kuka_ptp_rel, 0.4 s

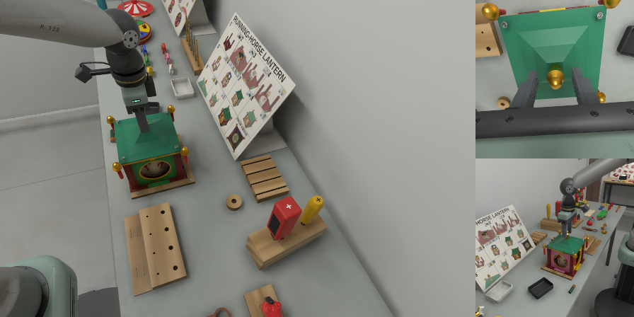R joints 18 16 -36 108 11 60 32, 339 -339 195, 0 0 -100, 100 0 0, 46. Torso joints 442. Base. Camera -187 -355 684, 55 -27 -79, -35 -93 8

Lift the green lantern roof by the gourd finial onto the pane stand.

PTP_REL {A1 0.37, A2 0.88, A3 0.25, A4 0.87, A5 0.70, A6 -1.56, A7 -0.64}
